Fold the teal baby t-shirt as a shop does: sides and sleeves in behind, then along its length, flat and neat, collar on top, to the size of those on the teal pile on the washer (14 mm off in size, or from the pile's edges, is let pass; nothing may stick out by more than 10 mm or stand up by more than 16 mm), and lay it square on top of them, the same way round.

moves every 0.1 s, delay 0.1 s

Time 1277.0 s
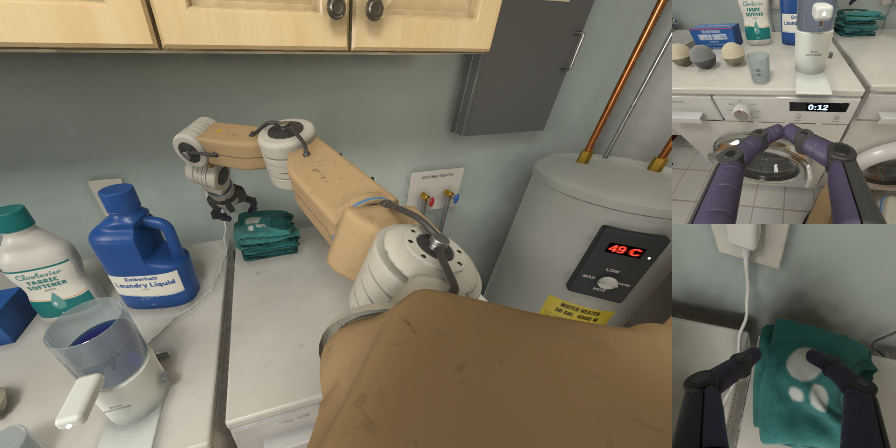C533 R433599421495578562591479535048t500468646i500532647e485535358 L423612241469541586594500535000t500507645i500493646e460613135 E425532

R502497500500498499500t500493500i500508500
R502497500501498498500t500497500i500503500
R502498500501498498500t500492500i500508500
R501498499501498498500t500497500i500503500
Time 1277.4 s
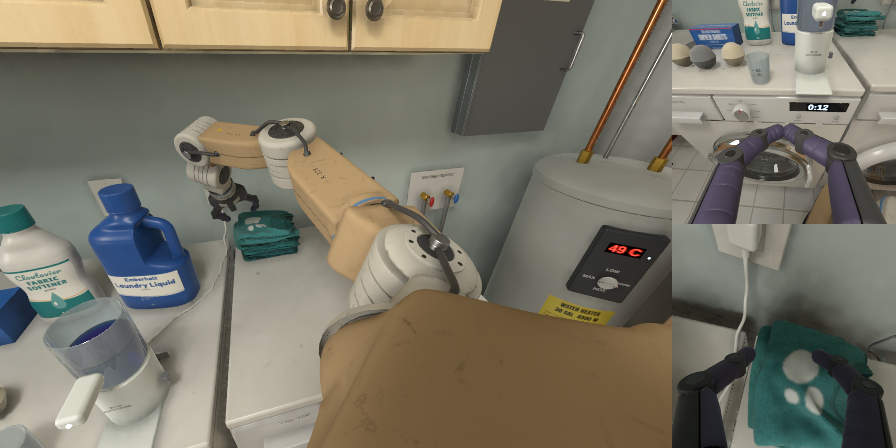C533 R433598422495578562590477537060t500461646i500538647e485535358 L423612241469541586594500535000t500507645i500493646e460613135 E425532

R502498500501498499500t500493500i500508500
R502498500501498499500t500497500i500504500
R503498500501498498500t500493500i500507500 Li500503498
R502498499502498497500t500496500i500504500
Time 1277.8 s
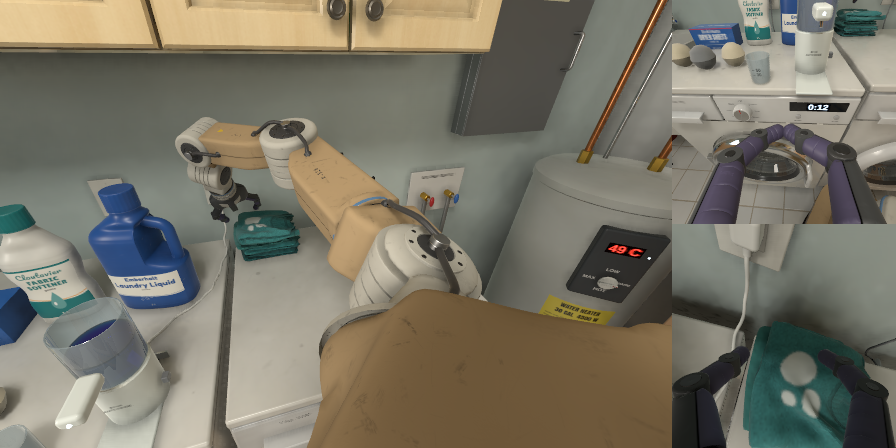C533 R433599423495578563588474539074t500455646i500545647e485535358 L423612241469541586594500535000t500507645i500493646e460613135 E425532

R501498499503498497500t500494500i500506500 Li500503499
R501499500503498496500t500497500i500503500
R502499500502498496500t500495500i500505500
R502499499502498497500t500498500i500503500
